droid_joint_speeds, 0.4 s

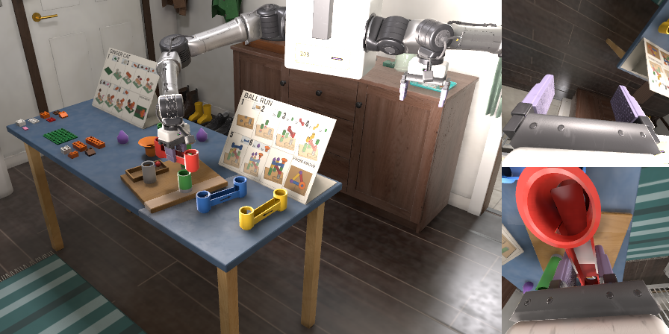R joints 75 44 -91 82 81 -76 -39, 585 -296 169, 0 1 -100, 98 -21 0, 32. L joints 136 83 -122 127 103 -98 43, 354 405 420, 0 0 -100, 0 -100 0, 94. Torso joints 441. Base. Camera 1674 603 915, -76 -43 -50, -49 87 -1

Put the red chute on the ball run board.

[-0.10, 0.23, -0.03, -0.03, 0.01, 0.14, -0.81, 0.76, 0.00, 0.00, 0.00, 0.00, 0.00, 0.00, 0.00, 0.00, -0.001, 0.000, 0.000, 0.000]
